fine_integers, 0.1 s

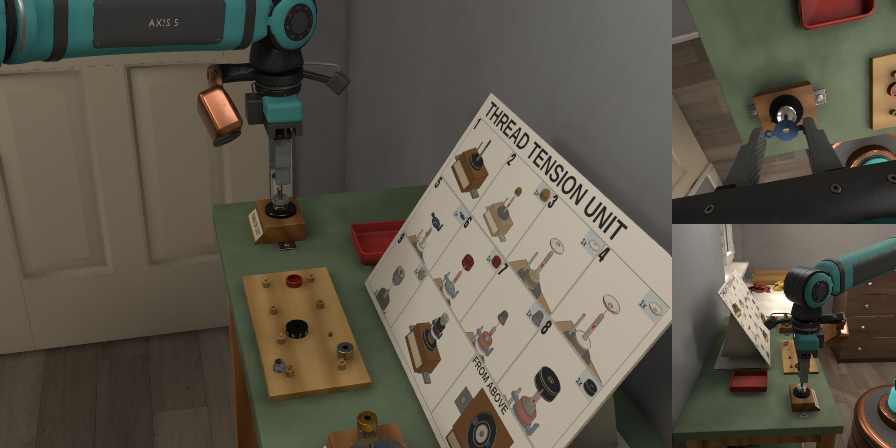R 508 506 99, 0 0 -100, 30 -95 0, 41. Camera 664 -533 616, -6 86 -50, 100 8 2
50763,50565,9917,-31011,-4843,-30,4147

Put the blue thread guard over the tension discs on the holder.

50799,50444,9348,-31012,-4835,-29,3551
